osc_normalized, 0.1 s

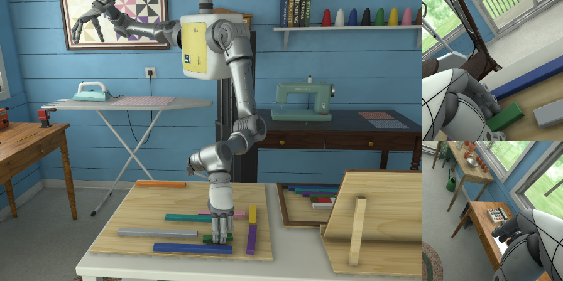R 496 -330 548, 0 0 -100, 100 0 0, 104, tips 9 -10 133, 25 112 135, 7 113 135, -11 113 131. L 460 687 26, 0 0 -100, -43 -90 0, 28, tips 15 -28 134, 26 -73 135, 7 -73 135, -11 -43 71. Base. Camera 947 1423 604, -51 -80 -31, -84 54 -2

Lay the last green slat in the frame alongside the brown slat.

[0.000, 0.000, 0.000, 0.000, 0.000, 0.000, -1.00, 0.000, 0.000, 0.000, 0.000, 0.000, 0.000, 0.000, 0.000, 0.000, 0.000, 0.000, 0.000, 0.000, 0.000, 0.000, 0.000, 0.000, 0.000, 0.55, 0.000, -0.019, 0.000, 0.000, 0.015, 0.000, 0.000, 0.015, 0.000, 0.000, 0.000, 0.000, 0.000, 0.000, 0.000]
